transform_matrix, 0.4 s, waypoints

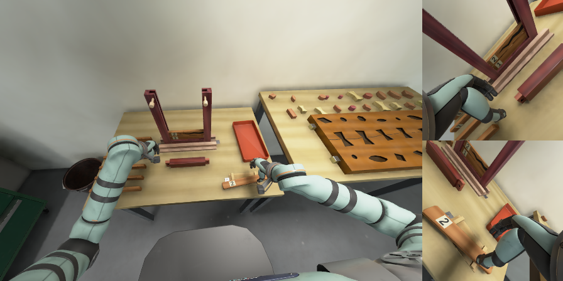R 365 -228 800, 0 0 -100, 99 11 0, 49, tips 13 8 104, 18 70 105, 4 70 106. L 472 184 823, -6 -1 -100, -100 7 6, 30, tips 13 -18 105, 18 -60 105, 4 -60 105. Base. Camera 145 -9 1345, 60 -8 -80, -11 -99 2
right matrix: -0.113 0.994 -0.001 0.365 0.994 0.113 -0.001 -0.228 0.000 -0.001 -1.000 0.800; gripper: 0.049; thumb: 0.013 0.008 0.104; index: 0.018 0.070 0.105; middle: 0.004 0.070 0.106
left matrix: -0.064 -0.996 -0.056 0.472 -0.998 0.065 -0.014 0.184 0.017 0.055 -0.998 0.823; gripper: 0.030; thumb: 0.013 -0.018 0.105; index: 0.018 -0.060 0.105; middle: 0.004 -0.060 0.105
base: 0.000 0.000 0.000

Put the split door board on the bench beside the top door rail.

right matrix: -0.114 0.994 -0.001 0.365 0.994 0.114 0.001 -0.229 0.001 -0.001 -1.000 0.800; gripper: 0.048; thumb: 0.012 0.008 0.104
left matrix: -0.071 -0.997 -0.037 0.549 -0.997 0.071 -0.002 0.062 0.005 0.037 -0.999 0.856; thumb: 0.013 -0.017 0.105; index: 0.018 -0.061 0.105
